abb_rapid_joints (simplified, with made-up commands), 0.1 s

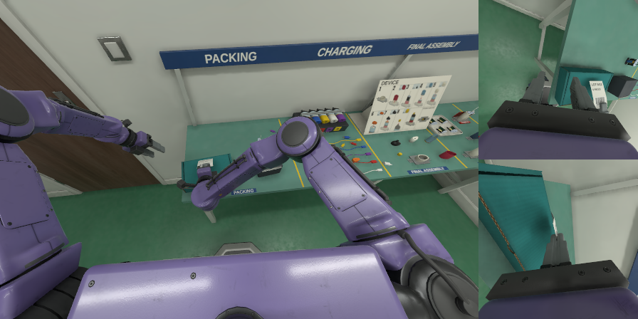R joints 94 -12 51 95 2 91 12, 486 118 138, 86 12 -50, 49 7 87, 0. L joints 128 19 -9 88 44 -45 155, 563 339 162, 19 -35 -92, 12 -92 37, 50. Torso joints 840. Base. Camera 120 -4 743, 54 -3 -84, -6 -100 0
T_ROB_R: MoveAbsJ [94.3,-12.4,50.9,95.3,1.9,91.2,11.8], v10, fine, tool0;
T_ROB_R: g_MoveTo 0.3;
T_ROB_L: MoveAbsJ [127.8,18.9,-9.5,87.6,43.5,-45.3,155.0], v10, fine, tool0;
T_ROB_L: g_MoveTo 50.3;
Set_torso [840.0];
Set_base [0.0,0.0,0.0];

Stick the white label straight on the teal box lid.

T_ROB_R: MoveAbsJ [92.0,-13.2,49.3,93.3,0.5,90.5,13.2], v100, fine, tool0;
T_ROB_R: g_MoveTo 0.5;
